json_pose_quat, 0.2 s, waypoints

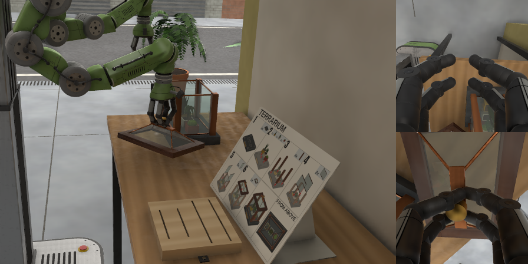R 433 -136 133, 0 0 -100, -78 -62 0, 0, tips 19 -2 140, 18 7 144, -18 8 143, -18 -14 146. L 438 440 250, 0 0 -100, 100 4 0, 16, tips 18 16 146, 18 -16 146, -18 -16 147, -18 17 147. Base. Camera 165 -1593 672, 25 90 -36, 97 -24 6
{"right": {"position": [0.433, -0.136, 0.133], "rotation": [0.001, -0.901, 0.434, -0.001], "gripper": 0.000, "thumb": [0.019, -0.002, 0.140], "index": [0.018, 0.007, 0.144], "middle": [-0.018, 0.008, 0.143], "ring": [-0.018, -0.014, 0.146]}, "left": {"position": [0.438, 0.440, 0.250], "rotation": [0.000, -0.694, -0.720, 0.001], "gripper": 0.016, "thumb": [0.018, 0.016, 0.146], "index": [0.018, -0.016, 0.146], "middle": [-0.018, -0.016, 0.147], "ring": [-0.018, 0.017, 0.147]}, "base": [0.000, 0.000, 0.000]}

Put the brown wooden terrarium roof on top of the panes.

{"right": {"position": [0.454, -0.171, 0.171], "rotation": [0.000, -0.907, 0.422, -0.001], "thumb": [0.019, 0.013, 0.131], "index": [0.018, -0.029, 0.117], "middle": [-0.018, -0.026, 0.119], "ring": [-0.018, 0.026, 0.118]}, "left": {"rotation": [0.002, -0.694, -0.720, 0.004], "gripper": 0.017, "index": [0.018, -0.016, 0.147]}}
